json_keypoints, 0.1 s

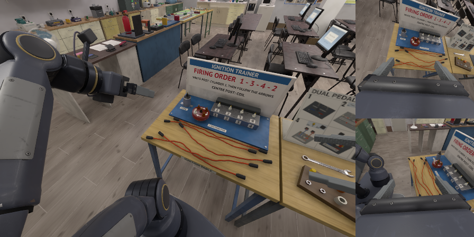R 380 -91 1176, -2 88 -48, 99 7 10, 110. L 210 380 1236, 77 2 -64, 20 -96 21, 110. Base. Head 41 45. Camera 32 53 1469, 53 47 -71, 66 -75 0
{"right": {"points": [381.6, -196.6, 1233.7, 315.1, -95.8, 1170.2, 444.1, -86.5, 1182.7]}, "left": {"points": [117.3, 377.3, 1313.1, 222.5, 317.7, 1249.8, 196.6, 442.3, 1223.0]}, "base": [0.0, 0.0, 0.000], "head": [0.720, 0.784]}

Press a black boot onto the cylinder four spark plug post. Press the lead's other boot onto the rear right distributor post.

{"right": {"points": [382.1, -196.7, 1233.3, 315.7, -95.7, 1169.8, 444.8, -86.6, 1182.4]}, "left": {"points": [117.7, 377.3, 1312.8, 222.9, 317.8, 1249.4, 197.1, 442.4, 1222.8]}, "base": [2.3, 48.6, 0.094]}
